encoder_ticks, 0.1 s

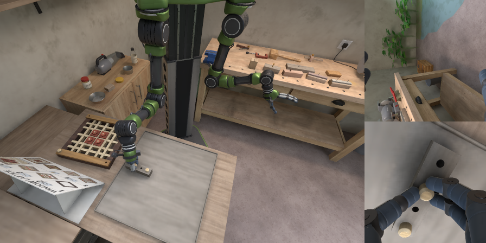R joints 37 2 111 16 -79 155, 449 -460 57, -3 0 -100, -98 17 3, 8, tips 0 -14 144, 12 9 146, -12 12 146. L joints 43 -14 132 0 -92 0, 402 521 148, 66 62 -42, -31 -28 -91, 126, tips 0 75 145, 12 -74 147, -12 -74 147. Torso joints 662. Base. Camera 915 -400 882, -61 25 -75, 34 94 4
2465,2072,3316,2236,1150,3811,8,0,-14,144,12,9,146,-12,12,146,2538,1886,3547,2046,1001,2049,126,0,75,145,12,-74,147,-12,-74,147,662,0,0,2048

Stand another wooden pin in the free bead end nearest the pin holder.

2466,2073,3322,2236,1143,3813,0,0,-3,140,12,1,143,-12,2,143,2538,1886,3547,2047,1001,2049,126,0,75,145,12,-74,147,-12,-74,147,662,0,0,2048
